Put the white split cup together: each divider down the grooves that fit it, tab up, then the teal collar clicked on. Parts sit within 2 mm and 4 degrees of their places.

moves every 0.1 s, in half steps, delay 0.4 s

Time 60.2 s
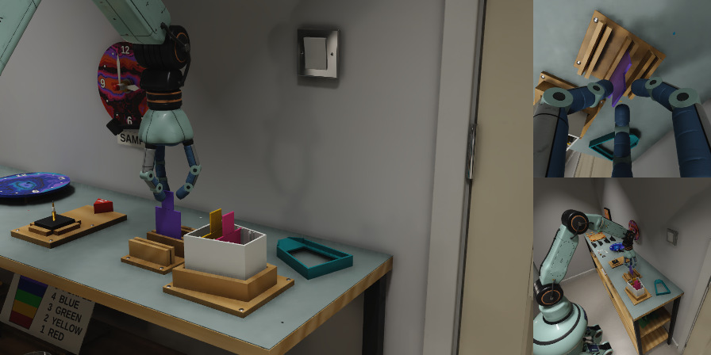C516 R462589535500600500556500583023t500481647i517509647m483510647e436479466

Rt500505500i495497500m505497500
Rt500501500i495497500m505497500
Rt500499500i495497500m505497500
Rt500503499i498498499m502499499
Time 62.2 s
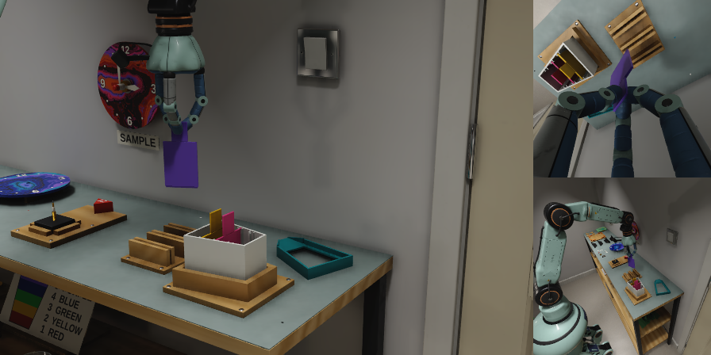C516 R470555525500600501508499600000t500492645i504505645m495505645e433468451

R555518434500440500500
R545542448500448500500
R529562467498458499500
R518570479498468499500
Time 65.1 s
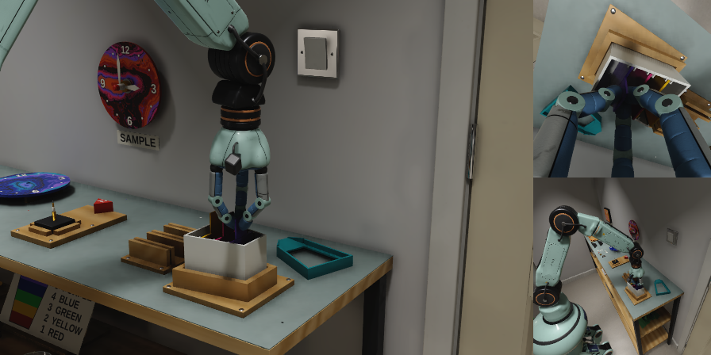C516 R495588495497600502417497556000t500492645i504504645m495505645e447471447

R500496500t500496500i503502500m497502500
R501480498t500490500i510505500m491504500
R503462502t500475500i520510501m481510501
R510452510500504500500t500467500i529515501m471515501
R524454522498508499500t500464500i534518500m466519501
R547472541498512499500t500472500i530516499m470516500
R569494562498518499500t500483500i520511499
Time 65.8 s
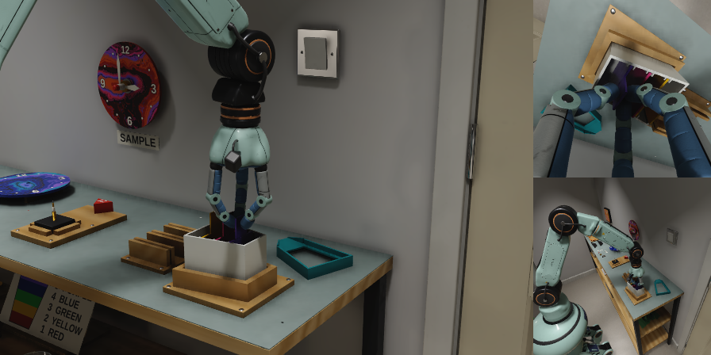C516 R495586495497600501417497556009t500486646i509507646m491507645e446470446

R580522573498524499500
R582542577500528497500
R574560571500528497500
R566572563501524496500
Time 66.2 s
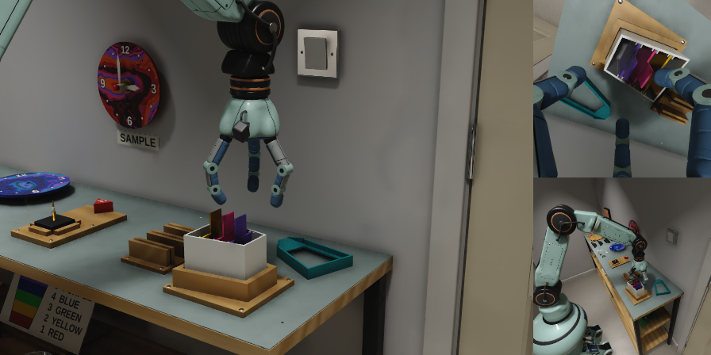C516 R500577500498600501420498560088t500446647i544526647m456526647e447471447

R550578546502520497500
R532572531501514498500
R518556516
R507534507501502498500
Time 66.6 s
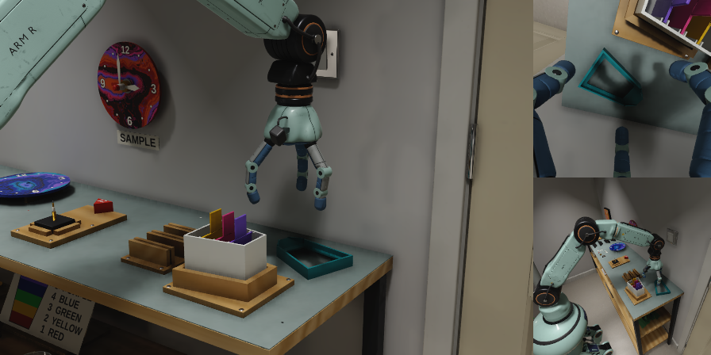C516 R517585516499600500434499575107t500438647i553531646m447530646e461488460

R502516501
hold
hold
hold
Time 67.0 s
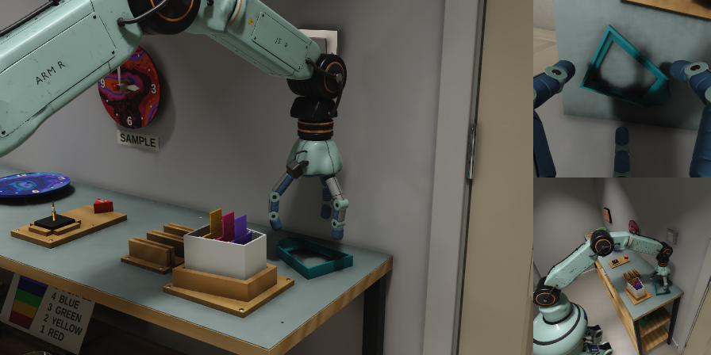C516 R525600523499600499442500581107t500438647i554531646m447531646e468503467

R500514497
R499528494
R501540496
R501546498
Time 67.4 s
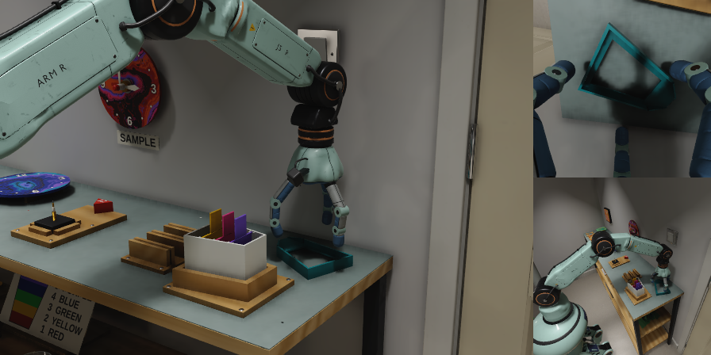C516 R526602523500600500442500582107t500438647i554531646m447531646e469504467

R500538500
R499524502
R499512502
hold
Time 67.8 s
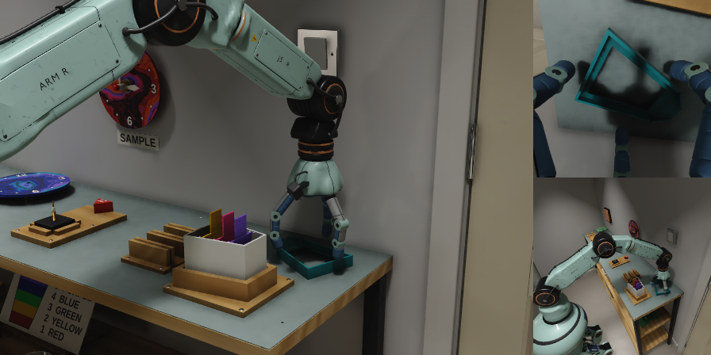C516 R526609522500600500442500582107t500438647i554531646m447531646e470506468

hold
hold
Rt500508500i495497500m505497500
hold
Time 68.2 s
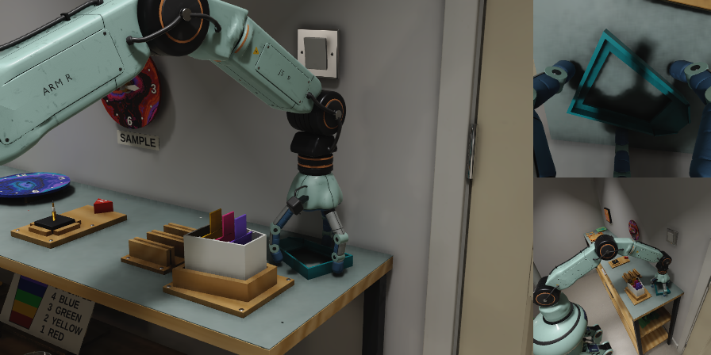C516 R526614523500600500442500582107t500438647i554531646m447531646e471509469

Rt500506500i495497500m505497500
Rt500501500i495497500m505497500
Ri495497500m505497500
Ri495497500m505497500
Rt500502500i495497500m505497500
Rt500503500i499500500m501500500
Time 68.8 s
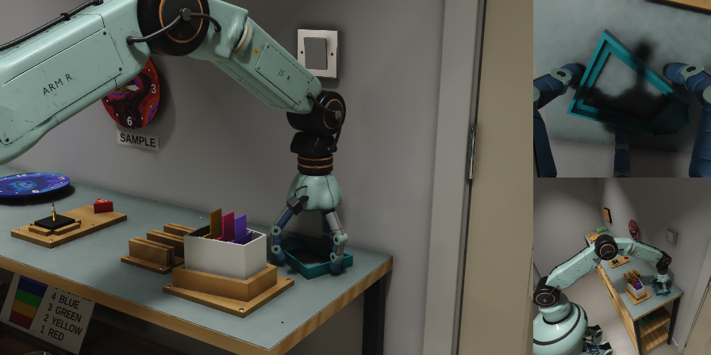C516 R526614523500600500442500582096t500445647i549529646m451528646e470509469

Rt500504500m500501500
Rt500507500i490494500m510495500
Rt500522497i470482493m530483493
Rt500535491i455473481m546474481
Rt500539488i451473476m549473476
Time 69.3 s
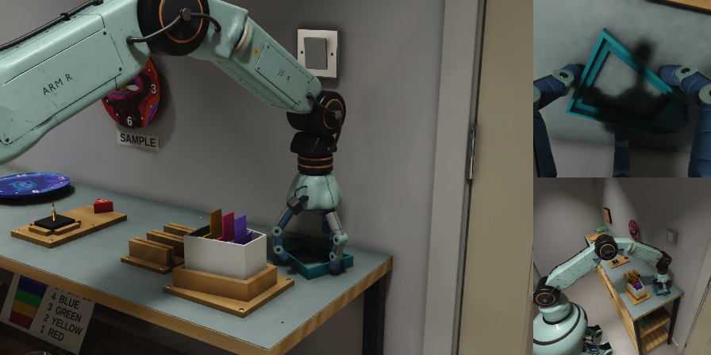C516 R526614523500600500442500582089t500446647i545526646m455525646e470509469

Ri451474477
hold
Rt500537489
hold
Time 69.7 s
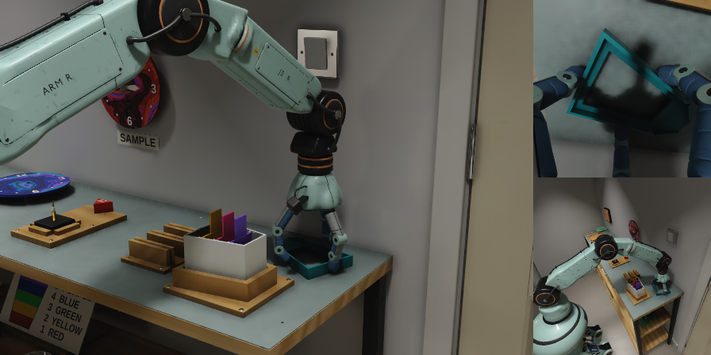C516 R526614523500600500442500582083t500450646i544523646m457523646e470509469

R500488500500502500500
R500468500500504500500
R501444498500518500500i451474476
R501420498500542500500
R497408498500564500500
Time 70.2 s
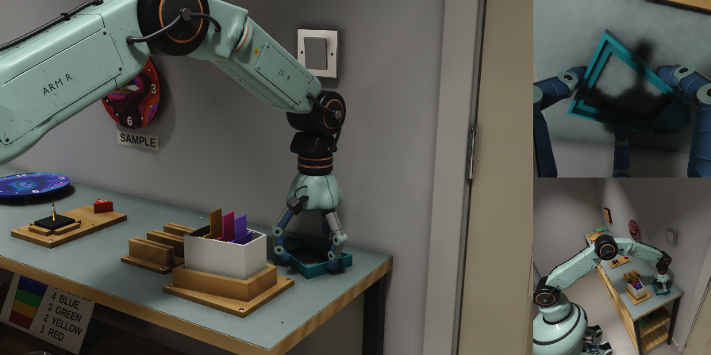C516 R525613523500600500442500582083t500451646i543524646m457524646e470509469

R492404497500580500500
R483412490500590500500i450475477m549474476
R473422483500594500500
R462436477500592500500
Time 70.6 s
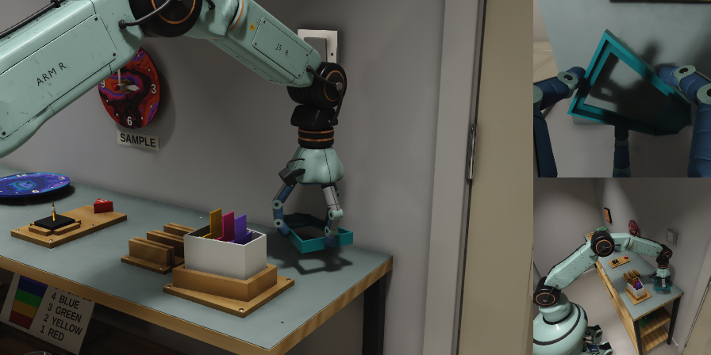C516 R526600522500600500462500592083t500451646i543524646m457524646e469503467

R454446472500592500500
R448456470500592500500
R445464467500592500500
R441474465499592502500
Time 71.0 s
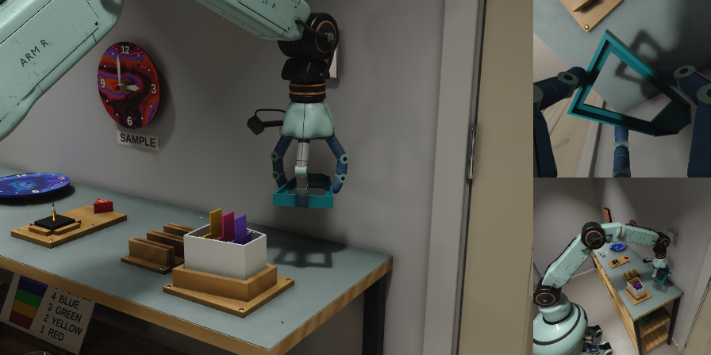C516 R521581520501600501528499596083t500451646i543525646m457524646e463492462

R437480461500594503500t500536490m550475476
R434486462500592500500
R432492461500588500500
R437510461500584500500
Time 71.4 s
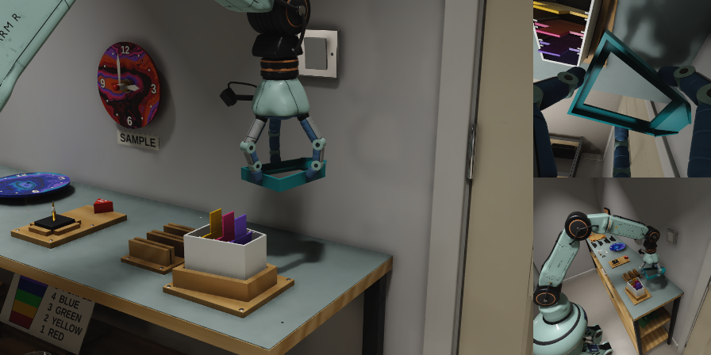C516 R510572513502600500583499556083t500451646i543525646m457524646e453479455

R445534467499578502500
R460554476499568502500i450476476m550475476
R479564488499554502500
R491558496500536500500
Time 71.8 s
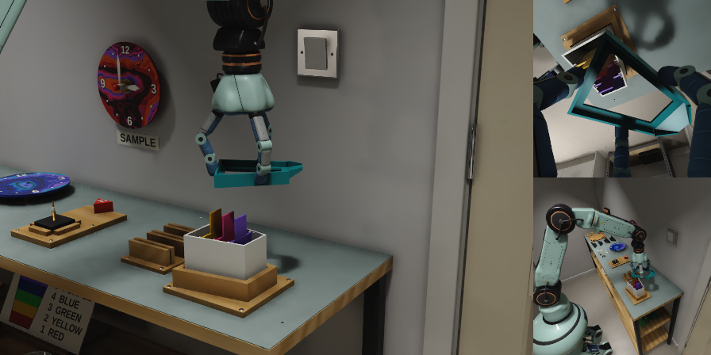C516 R495570504502600500600498491083t500451646i543525646m457524646e443469447

R496544499500518500500
R498528499
hold
hold
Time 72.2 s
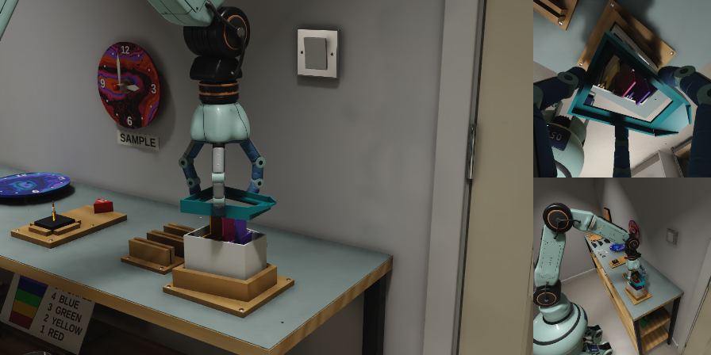C516 R488581500501600499585499447083t500451646i543525646m457524646e441467446

hold
R502508501i449476476m550476476
R500516503
R500516503
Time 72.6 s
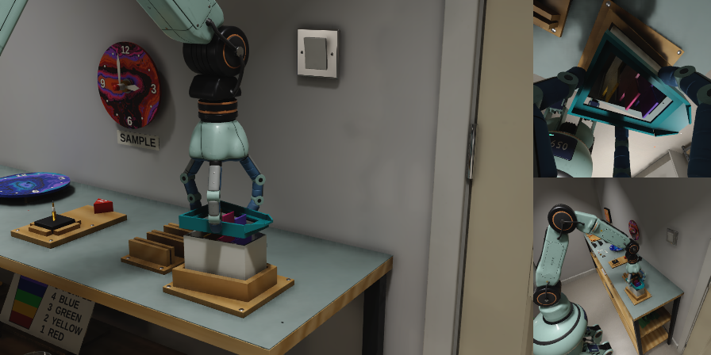C516 R487586500501600499582499443083t500451646i543525646m457524646e443469448

R500514500
R500514500
R500514500
R500518500
R500520500
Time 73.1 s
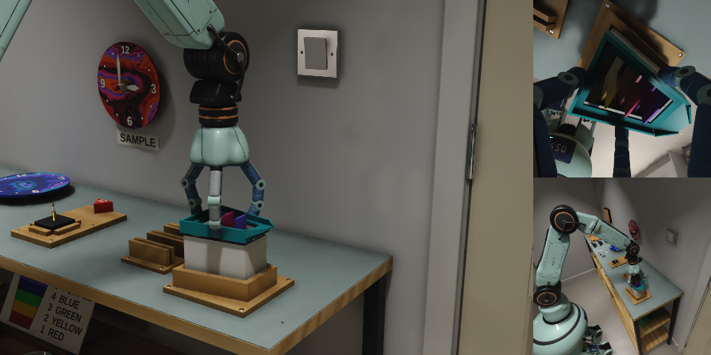C516 R488589500501600499583499444083t500451646i543525646m457524646e444470450

R500524500t500535491m550477477
R500528500t500536489i453472477m548473477
R500528500
R500526500
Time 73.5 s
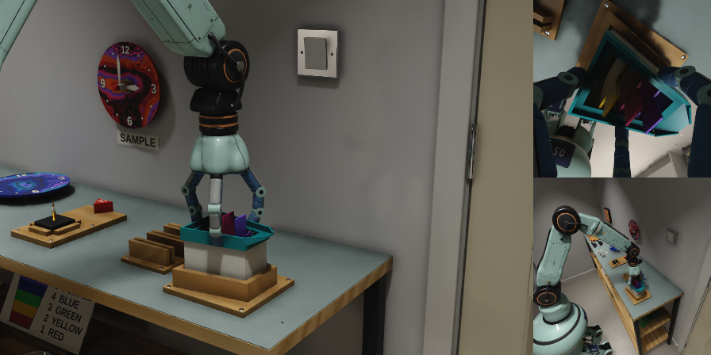C516 R488592500501600499583499444083t500451646i543525646m457524646e444471451

R500516500
R500506500
R500496500
R500490500
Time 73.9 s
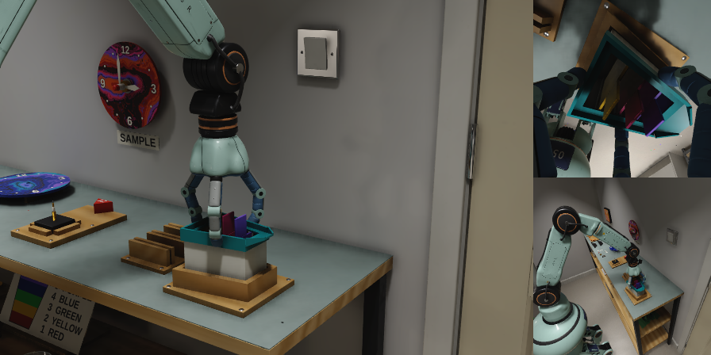C516 R488592500501600500583499444082t500452645i543525646m457524646e445472451

R500490500
hold
hold
hold
